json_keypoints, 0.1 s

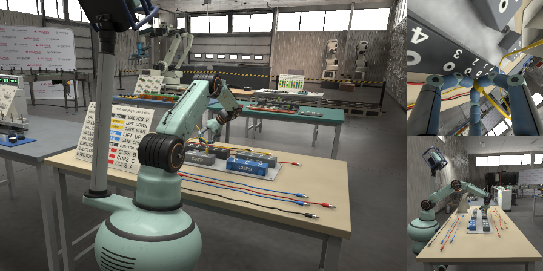R 579 140 85, -10 66 -74, -11 73 67, 12, tips 0 -12 132, 12 7 132, -13 7 132. Base. Camera -807 -483 510, 89 39 -25, 41 -91 3
{"arm": {"points": [590.5, 60.3, 174.4, 580.4, 128.4, 74.8, 576.8, 151.5, 95.9], "thumb": [0.0, -12.3, 131.6], "index": [11.8, 6.8, 132.3], "middle": [-13.4, 7.5, 132.0]}, "base": [0.0, 0.0, 0.000]}

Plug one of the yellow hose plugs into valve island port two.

{"arm": {"points": [590.6, 62.2, 173.5, 578.7, 134.2, 77.7, 576.6, 148.9, 91.1], "thumb": [0.0, -12.2, 132.1], "index": [-1.5, 4.3, 123.6], "middle": [1.6, 4.5, 122.0]}, "base": [-0.1, 0.1, 0.000]}
